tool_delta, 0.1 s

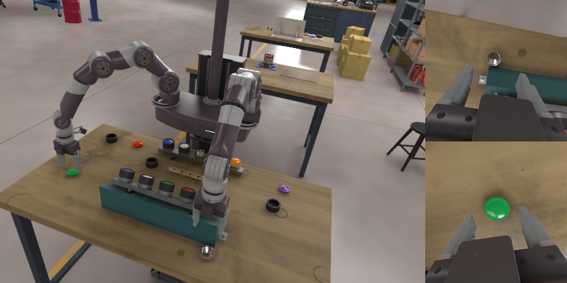R -546 845 1069, 0 100 -1, -94 0 34, 74. L 59 719 657, -1 100 -1, -94 0 34, 74. Base. Camera 1752, 5 53 85, 100 -10 0

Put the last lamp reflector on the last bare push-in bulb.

R502500504500500500500 L502500505500500500500
